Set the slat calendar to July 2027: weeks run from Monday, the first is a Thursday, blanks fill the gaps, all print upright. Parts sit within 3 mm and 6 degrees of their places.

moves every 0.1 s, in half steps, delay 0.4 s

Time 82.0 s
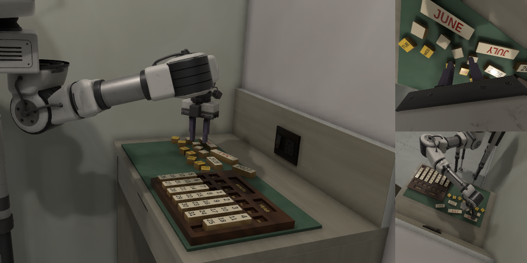C516 R506595553500600500589500455034e497529464

hold
R500510500
R500520500500498500500
R500528500
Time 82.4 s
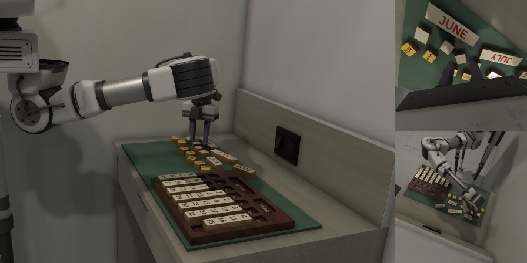C516 R506597556500600500590500457034e497531467

R500526500
R500518500
R500508500500500500483
hold
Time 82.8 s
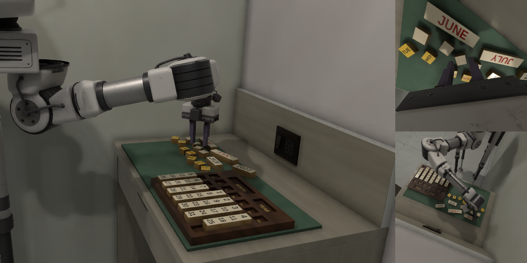C516 R506599556500600500590500457034e498532467

hold
hold
hold
hold
